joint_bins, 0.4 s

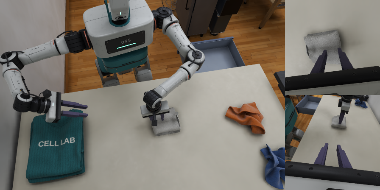R joints 131 92 -119 108 -43 78 -63, 384 -294 993, 14 75 -64, 98 -18 0, 32. L joints 88 10 -84 77 -97 102 56, 498 41 865, 2 14 -99, -18 -97 -14, 40. Torso joints 276. Base. Camera 830 -144 1871, -44 14 -89, 34 94 -2

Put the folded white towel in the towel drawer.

127 128 127 128 128 127 127 64 133 114 113 117 131 126 132 81 130 128 128 128
